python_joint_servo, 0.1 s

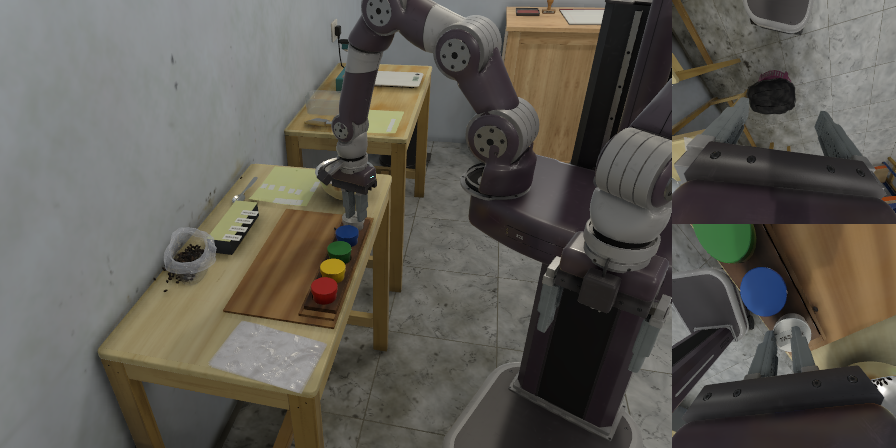R joints 87 31 27 108 1 17 89, 81 -512 62, 0 5 -100, 7 -100 -5, 23. L joints -16 1 28 94 0 56 16, 403 90 280, 0 0 -100, 0 100 0, 94. Torso joints 624. Base. Camera 934 162 755, -63 -55 -55, -63 77 -4
right.servo_j([1.510, 0.534, 0.471, 1.888, 0.017, 0.297, 1.549])
right.gripper.move(0.023)
left.servo_j([-0.278, 0.026, 0.495, 1.642, 0.000, 0.979, 0.278])
left.gripper.move(0.094)
torso.move(0.624)
base.move(0.000, 0.000, 0.000)

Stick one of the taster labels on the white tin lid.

right.servo_j([1.510, 0.527, 0.481, 1.903, 0.015, 0.282, 1.550])
right.gripper.move(0.031)
left.servo_j([-0.280, 0.027, 0.494, 1.641, -0.001, 0.981, 0.280])
